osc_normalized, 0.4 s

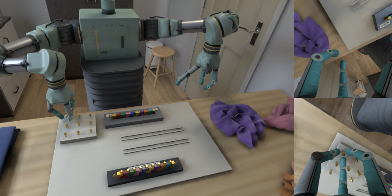R 389 -227 52, 0 0 -100, 2 100 0, 18, tips 0 -17 146, 14 9 146, -14 9 146. L 427 334 162, 0 0 -100, -1 -100 0, 86, tips 0 111 126, 18 -10 146, -18 -10 147. Base. Camera 987 -84 584, -75 24 -62, 26 96 6

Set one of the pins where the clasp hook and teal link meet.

[0.000, 0.000, -0.003, 0.000, 0.000, 0.000, 0.82, 0.000, 0.027, 0.002, -0.020, -0.014, -0.001, 0.020, -0.014, -0.001, 0.000, 0.000, 0.000, 0.000, 0.000, 0.000, -0.21, 0.000, 0.000, 0.000, 0.000, 0.000, 0.000, 0.000, 0.000, 0.000, 0.000, 0.000, 0.000]
